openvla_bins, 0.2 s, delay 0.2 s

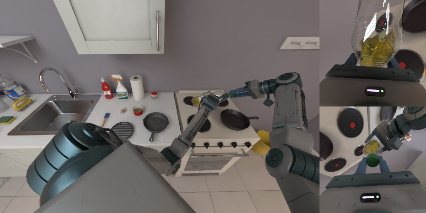R 427 -72 644, -57 13 81, -78 -39 -49, 36. L 336 -50 776, 35 -15 92, 29 96 5, 75. Head 44 42. Camera 725, 0 -74 -68

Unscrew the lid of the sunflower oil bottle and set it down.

128 128 128 128 128 128 70 128 128 128 128 128 128 161 128 128
